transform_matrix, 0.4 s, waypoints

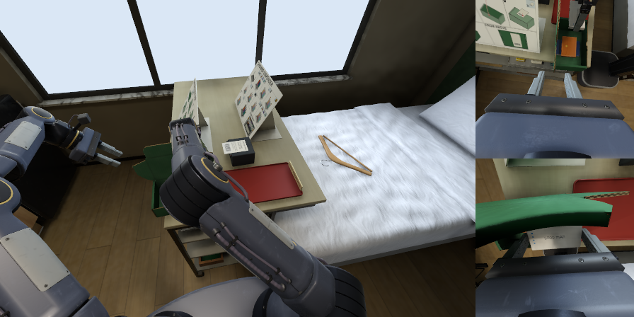R 541 45 128, 0 -1 -100, 3 -100 1, 104. L 601 301 220, 2 -61 -79, -100 -3 0, 40. Base. Head -12 47. Camera 52 -14 728, 67 -14 -73, -21 -98 0
right matrix: 1.000 0.031 -0.003 0.541 0.031 -0.999 -0.007 0.045 -0.003 0.007 -1.000 0.128; gripper: 0.104
left matrix: 0.026 -0.999 0.019 0.601 -0.793 -0.032 -0.609 0.301 0.609 0.001 -0.793 0.220; gripper: 0.040
base: 0.000 0.000 0.000
head: -0.210 0.820

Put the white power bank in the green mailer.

right matrix: 1.000 0.031 -0.002 0.539 0.031 -1.000 -0.003 0.111 -0.002 0.003 -1.000 0.092; gripper: 0.099
left matrix: 0.026 -0.999 0.019 0.601 -0.792 -0.032 -0.609 0.301 0.609 0.001 -0.793 0.220
